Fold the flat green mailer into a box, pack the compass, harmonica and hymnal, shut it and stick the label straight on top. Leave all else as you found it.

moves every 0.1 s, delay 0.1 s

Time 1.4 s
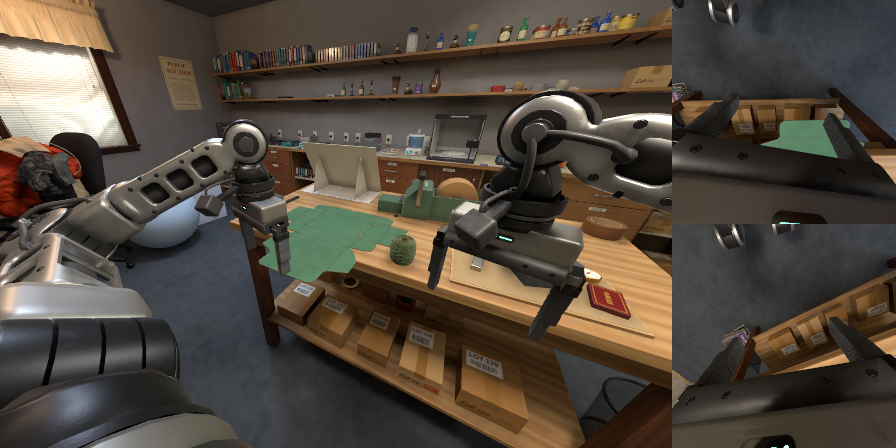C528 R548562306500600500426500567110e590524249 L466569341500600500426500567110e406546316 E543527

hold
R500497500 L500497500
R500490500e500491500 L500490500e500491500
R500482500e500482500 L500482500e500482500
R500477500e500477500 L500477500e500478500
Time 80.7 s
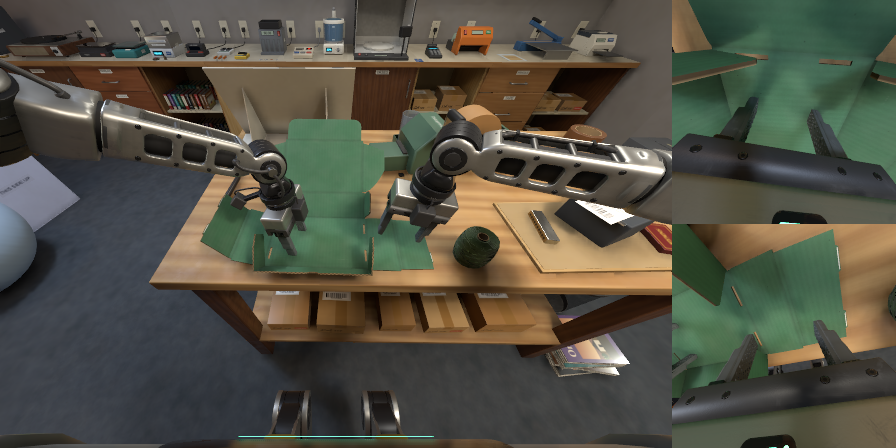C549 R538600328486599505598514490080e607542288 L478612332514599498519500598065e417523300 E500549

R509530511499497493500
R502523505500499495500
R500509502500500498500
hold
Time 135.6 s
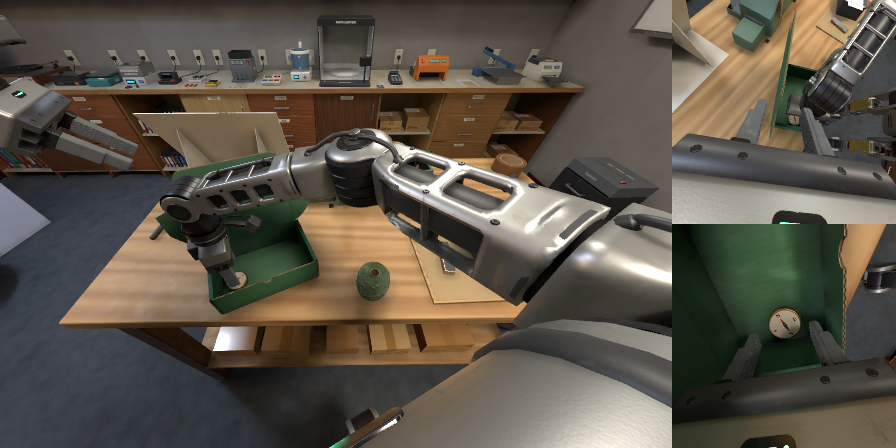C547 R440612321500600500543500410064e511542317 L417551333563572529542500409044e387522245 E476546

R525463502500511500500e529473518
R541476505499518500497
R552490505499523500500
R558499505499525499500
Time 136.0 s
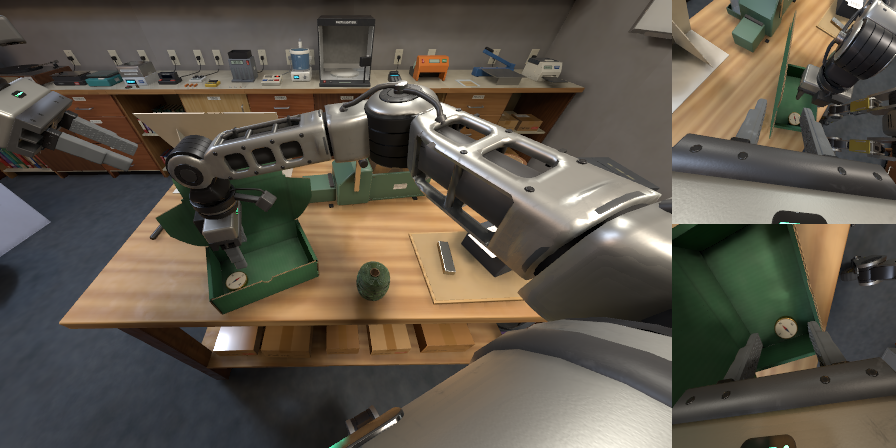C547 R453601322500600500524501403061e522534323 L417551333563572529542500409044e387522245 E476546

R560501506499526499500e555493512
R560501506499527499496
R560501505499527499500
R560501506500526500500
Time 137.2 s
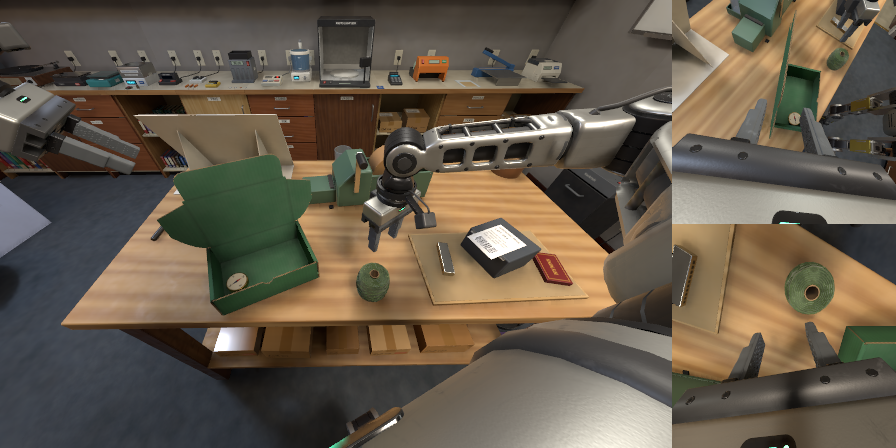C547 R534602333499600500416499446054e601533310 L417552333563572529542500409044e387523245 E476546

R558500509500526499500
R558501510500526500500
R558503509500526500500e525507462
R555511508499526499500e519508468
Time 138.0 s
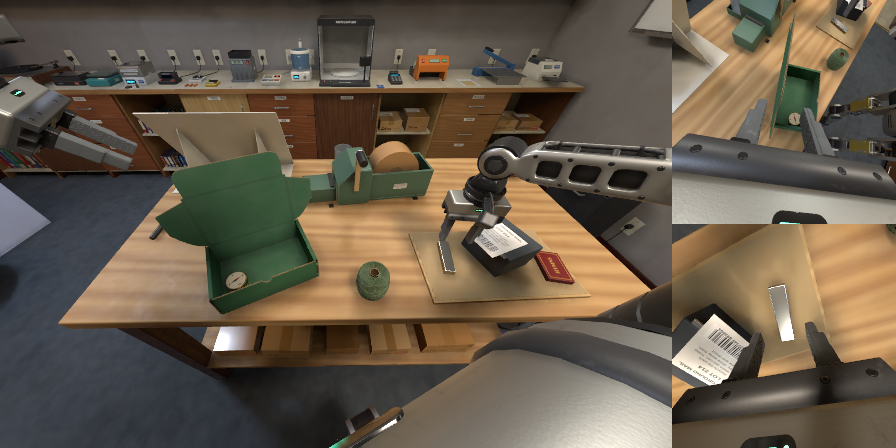C547 R574609339500600499401500512054e619535286 L417550333563572529542500409044e387522245 E476546

hold
hold
R499516499500500500493
R499531498500500500491
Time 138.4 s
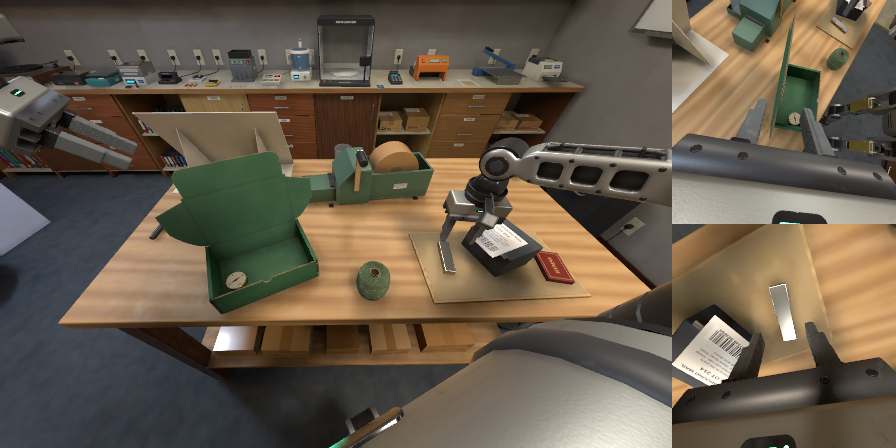C547 R574612339500600500401500512047e619535287 L417550333563572529542500409044e387522245 E476546

R500533499
R501527500
R500523499
R500519500
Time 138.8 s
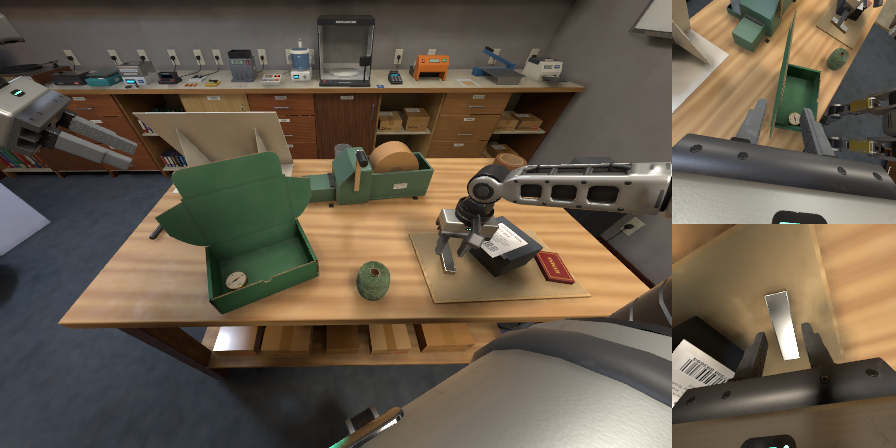C547 R575624339500600500401500512045e617536290 L417550333563572529542500409044e387522245 E476546

R500511500
R500504500
hold
hold
R500499500500500500477
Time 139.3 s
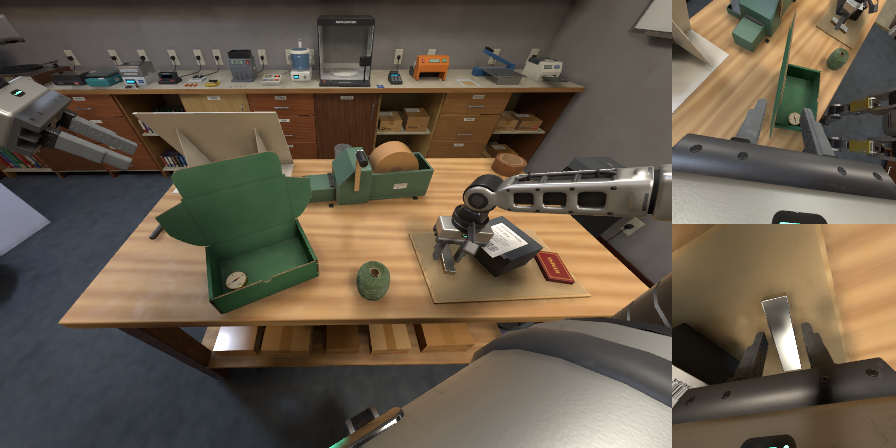C547 R574628339500600500401500512045e616537292 L417550333563572529542500409044e387522245 E476546

hold
hold
hold
R500500500500500500493
R500500500500500500504
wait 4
R500477500
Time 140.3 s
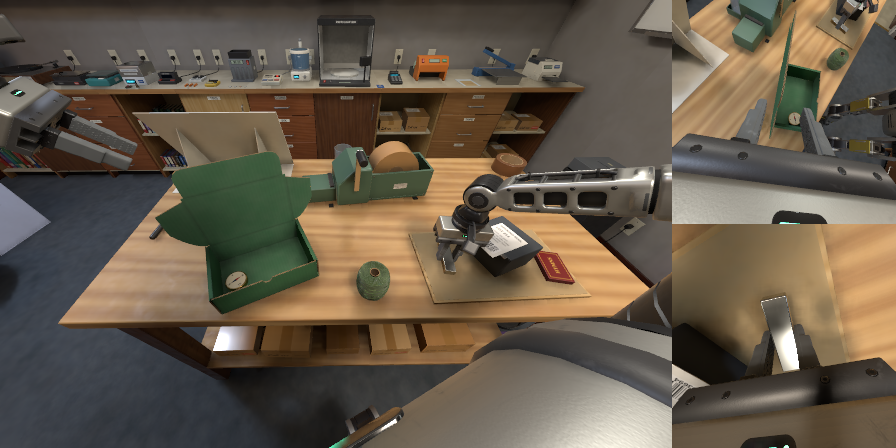C547 R574628339500600500401500512026e616537292 L417550333563572529542500409044e387522245 E476546

R499454500
R497445500500499500500
R491448499
R474460496499497499500
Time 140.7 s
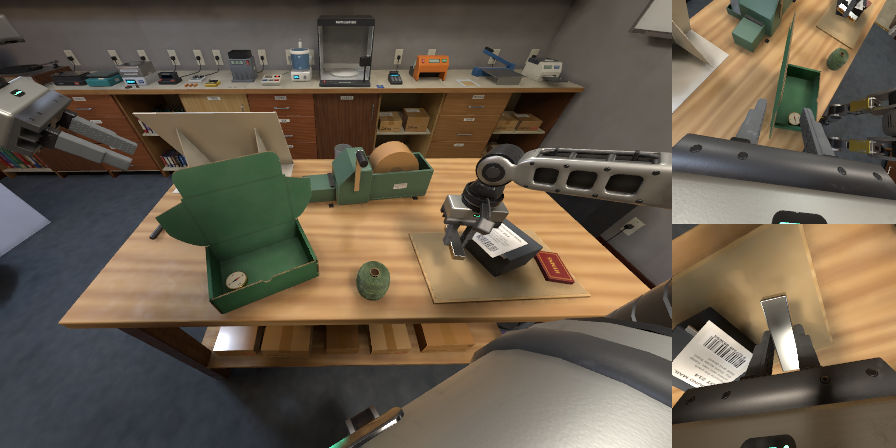C547 R573609339499600500401499511026e619535287 L417550333563572529542500409044e387522245 E476546

R455474493499494499500
R443488492500492500500e481495534 Le501500500
R439496491500491501500
R438498491500491501500
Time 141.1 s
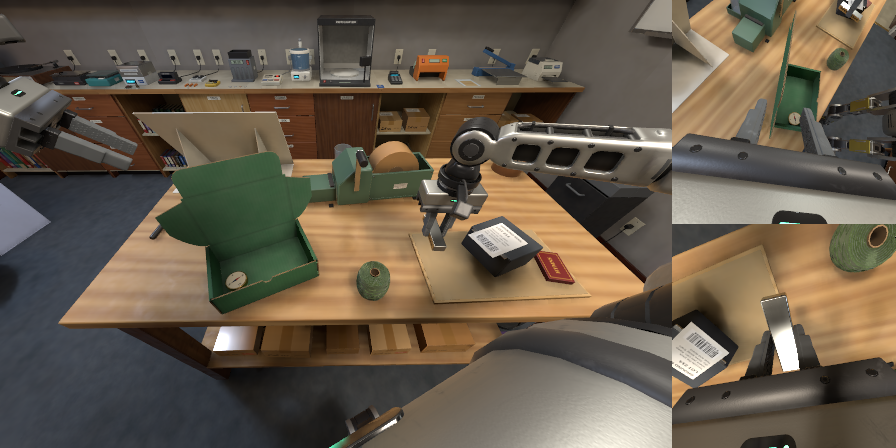C547 R550599335500600500400500500026e611533299 L417550333563572529542500409044e387522245 E476546

R437501490500492500500
R437501490500492500500
R437500491500491501500e451495538
R437500492500491501500e447494534
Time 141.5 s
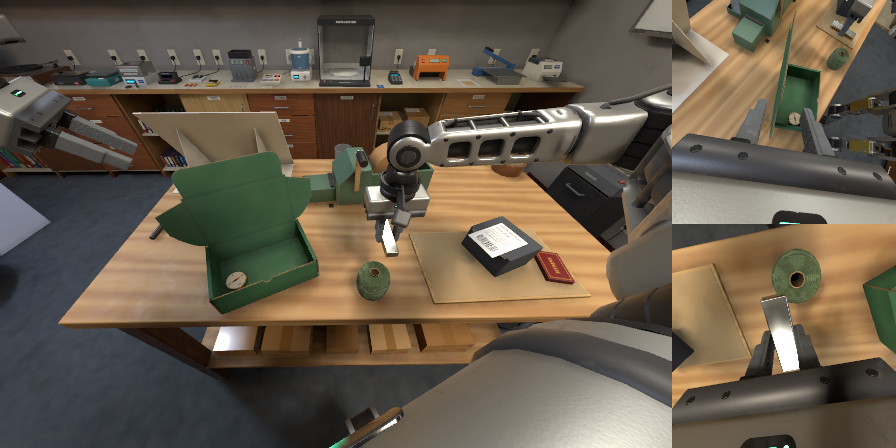C547 R526600331501600500401501489026e597531313 L417550333563572529542500409044e387522245 E476546

R437500494500492501500e443496529
R437500495500492501500e441498523
R437501497500491500500
R437501499500491500500
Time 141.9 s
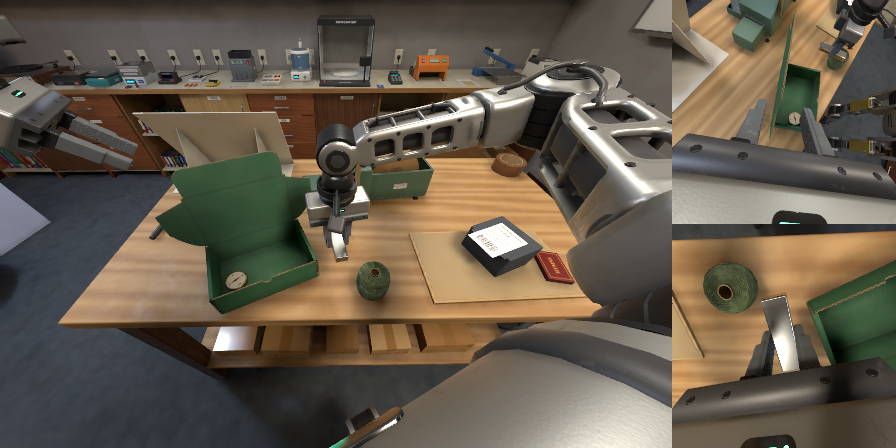C547 R498600328500600500403500476026e572529326 L417550333563572529542500409044e387522245 E476546

R437501499500492501500
R437501499500492501500
R438503499500491501500e440506495
R444512500501492501500e445508490
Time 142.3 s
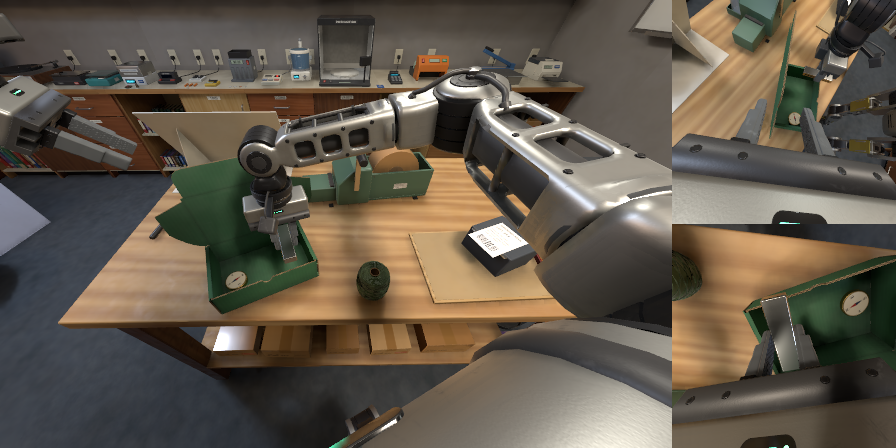C547 R467601327501600499407500462026e537533328 L417551333563572529542500409044e387522245 E476546

R455524501501494501500
R474535501501496501500
R491541502
R500545502
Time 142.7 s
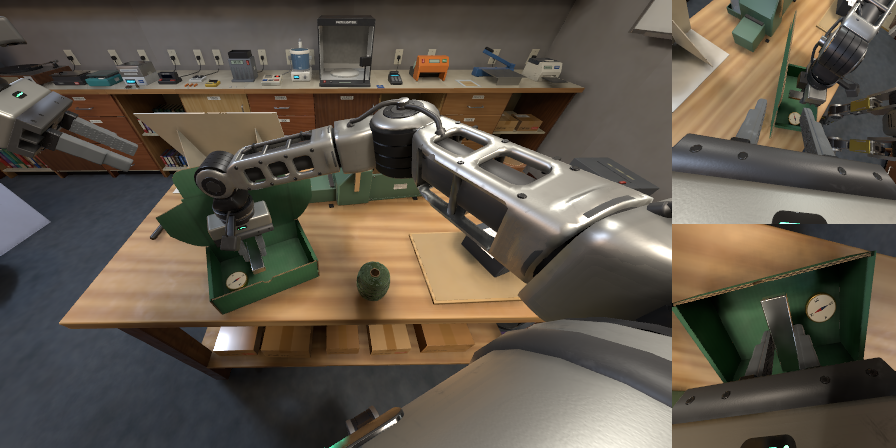C547 R454612327500600500410500457026e524539324 L417551333563572529542500409044e387522245 E476546

R502543501500500500500
R501532500e495515495
R501519500
R501508501
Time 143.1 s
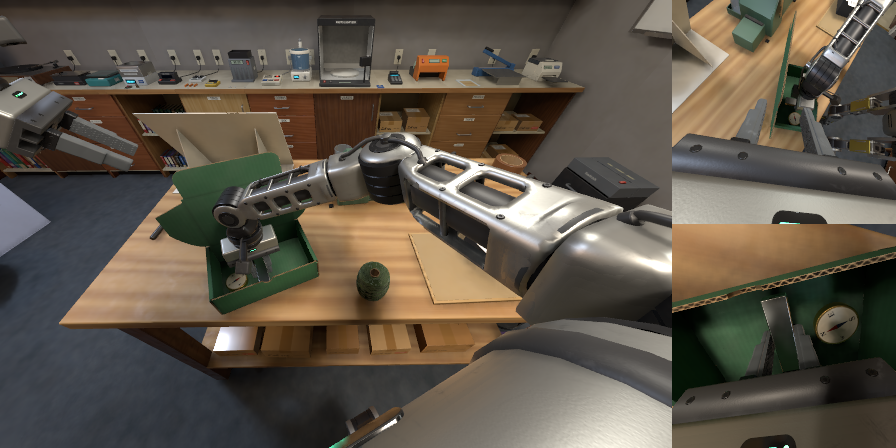C547 R454629327500600500410500457026e521549321 L417551333563572529542500409044e387522245 E476546

R501503500
R500500500
hold
R500500500500500500513
hold
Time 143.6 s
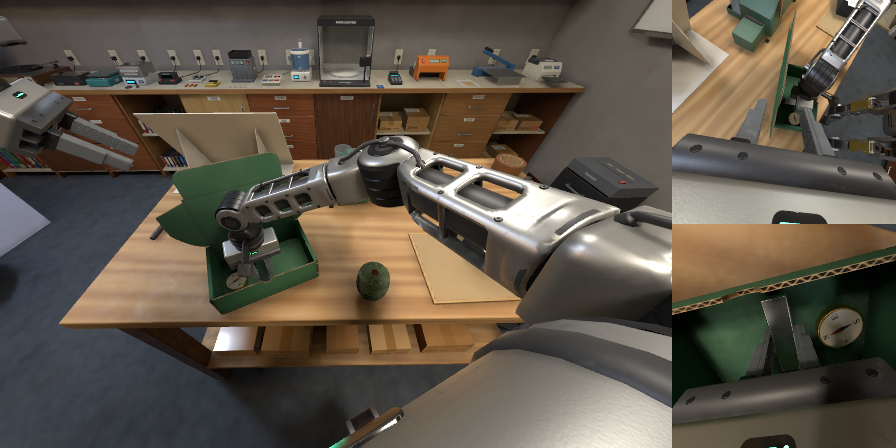C547 R454630327500600500410500457026e521550321 L417551333563572529542500409044e387522245 E476546

hold
hold
R500496500
R500477500
R500456501
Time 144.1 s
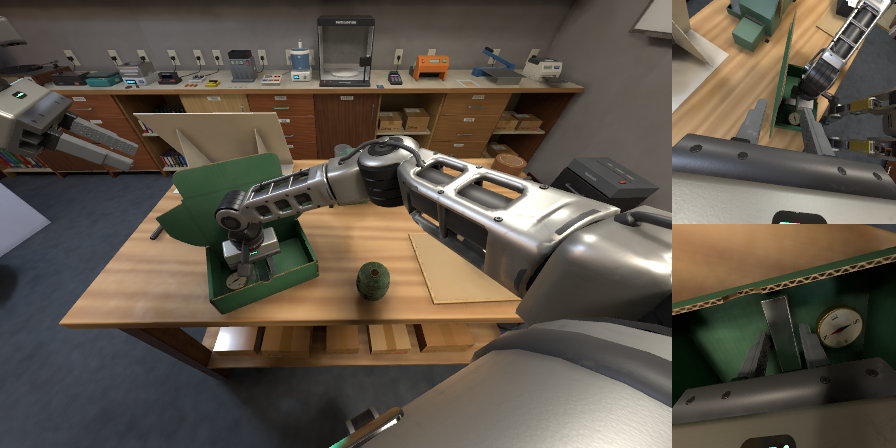C547 R454629327500600500410500457039e521549321 L417551333563572529542500409044e387522245 E476546

R501447501
R505449500500501500509e509468507
R522460500500502500500e524472510
R542473501500504499520
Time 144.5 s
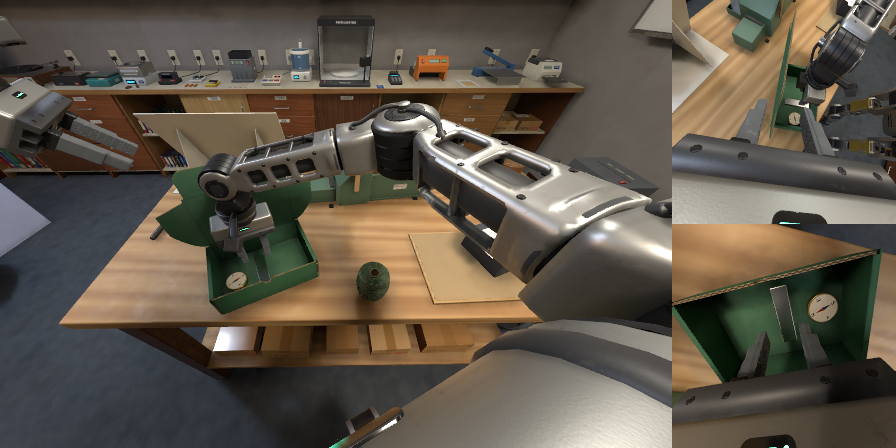C547 R456606327499600500409500458048e529535326 L417551333563572529542500409044e387522245 E476546

R555487501499505500500
R561496501499506500512
R563500501499506499500
R564501500500506499509e561496496
